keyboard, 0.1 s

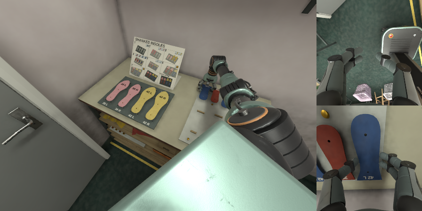R 353 637 644, 0 100 0, -89 0 45, 47, tips 0 -33 145, 12 32 146, -12 32 146. L -327 738 -121, -9 99 -10, 86 12 49, 30, tips 0 24 145, 12 -23 147, -12 -23 147. Base. Head -36 52. Camera 1512, 0 79 61, 100 0 0

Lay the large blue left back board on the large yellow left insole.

R> x1 thumb 0 2 0 index 0 -2 0 middle 0 -2 0
